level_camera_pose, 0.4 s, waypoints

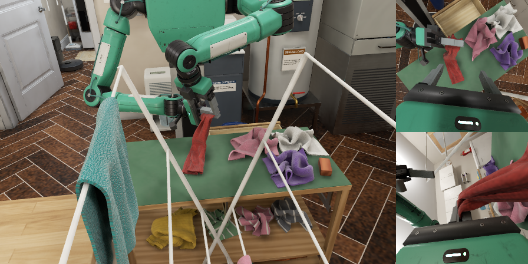R 44 539 989, 77 -14 -62, 25 97 8, 4. L -1 464 909, 26 91 33, 78 1 -63, 90. Base. Camera 1531, -2 53 85, 100 4 0
R511635497577486438525597508004 L500616477526591533578501437090 B500500500

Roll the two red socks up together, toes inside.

R511634497578486439552570549001 L500616477525591533577501437090
